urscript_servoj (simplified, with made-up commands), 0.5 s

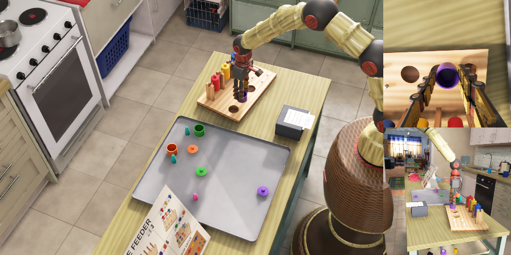R joints 39 28 33 78 1 41 -7, 523 -388 87, 0 1 -100, 52 85 1, 43. Torso joints 248. Base. Camera 557 1011 1580, 9 -63 -77, -100 -6 -7
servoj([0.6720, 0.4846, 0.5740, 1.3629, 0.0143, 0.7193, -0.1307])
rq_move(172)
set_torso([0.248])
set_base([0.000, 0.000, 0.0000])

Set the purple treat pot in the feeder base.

servoj([0.6981, 0.5238, 0.5672, 1.3260, 0.0048, 0.7174, -0.1503])
rq_move(182)
set_base([0.000, 0.000, -0.0001])
